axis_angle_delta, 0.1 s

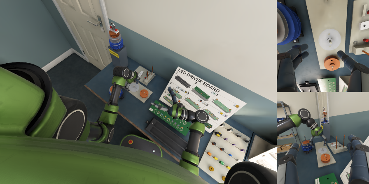R 418 -12 221, 53 85 0, 85 -53 0, 126, tips 0 -75 146, 12 74 147, -12 74 147. L 504 215 81, -1 0 -100, 85 -53 -1, 77, tips 0 48 145, 12 -46 146, -12 -46 146. Camera 93 21 848, 43 15 -89, 33 -94 0

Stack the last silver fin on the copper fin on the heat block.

right position: 0.0 0.0 0.0; rotation: 0.65 -0.51 0.56 0.1; thumb: 0.0 0.0 0.0; index: 0.0 0.0 0.0; middle: 0.0 0.0 0.0
left position: 2.7 0.0 -2.3; rotation: -0.22 -0.76 0.61 0.9; gripper: 7.7; thumb: 0.0 0.0 0.0; index: 0.0 -0.1 0.0; middle: 0.0 0.0 0.0
